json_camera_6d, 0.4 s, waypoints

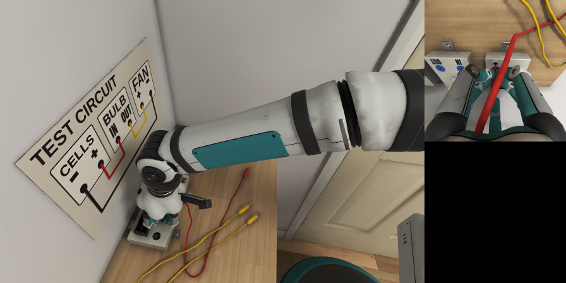R -130 182 567, -18 63 76, -90 21 -39, 6, tips 0 -13 144, 12 -5 144, 7 8 142, -6 8 141, -10 -4 142. Camera 1452, -1 -69 -72
{"arm": {"position": [-0.130, 0.182, 0.567], "rotation": [0.402, 0.751, -0.524, -0.898, 0.210, -0.387], "gripper": 0.006, "thumb": [0.000, -0.013, 0.144], "index": [0.012, -0.005, 0.144], "middle": [0.007, 0.008, 0.142], "ring": [-0.006, 0.008, 0.141], "little": [-0.010, -0.004, 0.142]}}

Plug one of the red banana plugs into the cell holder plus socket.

{"arm": {"position": [-0.129, 0.189, 0.574], "rotation": [0.402, 0.751, -0.523, -0.898, 0.211, -0.387], "gripper": 0.010, "thumb": [0.001, 0.007, 0.131], "index": [-0.015, 0.004, 0.121], "middle": [-0.009, -0.015, 0.119], "ring": [0.009, -0.012, 0.121], "little": [0.018, 0.004, 0.118]}}
